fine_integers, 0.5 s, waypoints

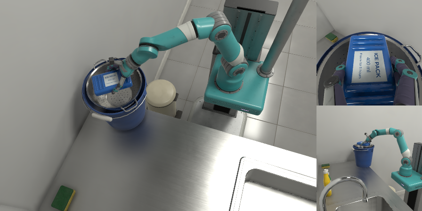R 377 -460 1205, 41 -65 -64, -82 -57 5, 87, tips 0 -52 124, 10 49 124, -10 50 125. Camera 837 -16 2074, -41 -22 -88, -34 94 -8
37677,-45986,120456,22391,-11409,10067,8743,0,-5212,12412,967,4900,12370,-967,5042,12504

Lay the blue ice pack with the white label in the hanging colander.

37571,-46021,115725,22465,-11422,9937,7227,0,-2003,12515,967,804,11968,-967,3277,12711
